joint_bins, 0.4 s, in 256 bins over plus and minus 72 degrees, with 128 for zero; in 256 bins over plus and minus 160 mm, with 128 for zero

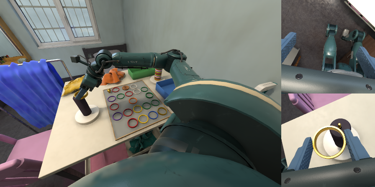R joints 86 57 -82 109 -88 51 -2, 525 -140 201, 42 56 -71, 80 -60 0, 57. L joints -18 136 45 112 136 -89 47, 351 225 343, 0 0 -100, 0 -100 0, 110. Torso joints 354. Base. Head -50 41. Camera 84 -64 490, 49 -58 -65, -76 -65 0

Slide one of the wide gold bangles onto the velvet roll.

131 118 125 116 125 128 131 117 128 128 128 128 128 128 128 255 128 128 128 128 128 128
